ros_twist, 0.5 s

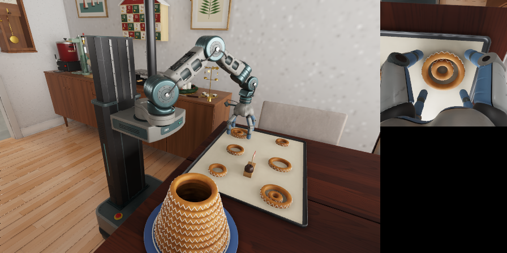R 433 313 30, 0 0 -100, 63 78 0, 128, tips 0 -73 158, 75 0 158, 0 74 158, -75 0 158. Base. Camera 684 -660 478, -46 78 -41, 85 52 4

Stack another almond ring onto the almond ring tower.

twist: {linear: {x: 0.001, y: 0.001, z: -0.012}, angular: {x: 0.00, y: 0.00, z: 0.00}}
gripper: {position: 0.093}
thumb: {thumb_x: 0.000, thumb_y: 0.024, thumb_z: 0.000}
index: {index_x: -0.032, index_y: 0.000, index_z: 0.000}
middle: {middle_x: 0.000, middle_y: -0.020, middle_z: 0.000}
ring: {ring_x: 0.029, ring_y: 0.000, ring_z: 0.000}
cmd_vel: {linear: {x: 0.000, y: 0.000}, angular: {z: 0.000}}
